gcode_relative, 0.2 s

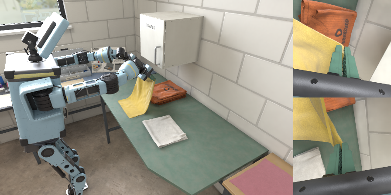R 748 -105 313, 72 -3 -70, 70 -2 72, 3. L 761 169 316, 72 -3 -69, 69 -4 72, 4. Base. Camera 34 -1202 950, 43 73 -52, 86 -52 -1

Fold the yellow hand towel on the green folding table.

T1 G91 G1 X0.4 Y0.6 Z-4.6 A0.0 B-0.2 C-0.2 S0.0
T2 G91 G1 X0.5 Y0.9 Z-4.6 A0.0 B0.0 C0.0 S2.2
